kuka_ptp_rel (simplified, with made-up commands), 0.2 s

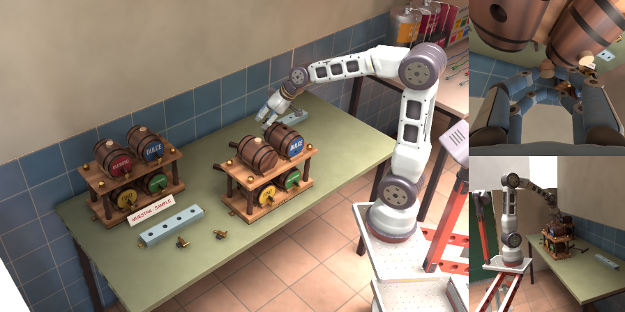R joints 37 0 118 13 32 -112, 730 -290 340, 49 -22 -85, 41 91 0, 17, tips 19 -16 145, 18 17 146, -18 5 141, -18 -5 141. Torso joints 366. Base. Camera 925 1134 1329, -5 -78 -63, -100 6 0

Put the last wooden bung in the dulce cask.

PTP_REL {A1 4.70, A2 -2.76, A3 2.92, A4 4.15, A5 0.99, A6 -7.51}
GRIP(2.7)
